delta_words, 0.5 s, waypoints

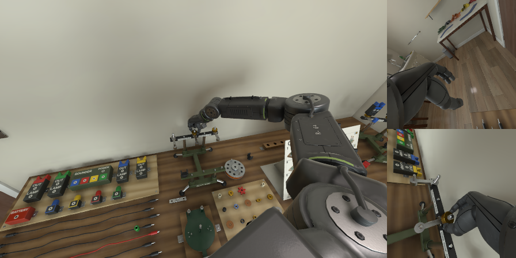R 6 517 532, 2 100 -1, -82 2 58, 12, tips 11 22 104, 13 56 105, 6 37 58, -8 33 52, -17 33 47. L -800 431 -71, 0 100 -1, 82 0 57, 44, tips 12 -11 105, 20 -67 105, 6 -68 105, -8 -34 55, -18 -33 50. Base. Head -30 43. Camera 1540, 0 68 73, 100 0 0

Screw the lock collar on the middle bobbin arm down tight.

R left 2 tipaway 1 cw 64 tipleft 1 close 12t504518495i503481494m500500496r500500498l500500497 L right 0 open 1t500500500i500500500m500500500r500500500l500500500 B500500500 E500500
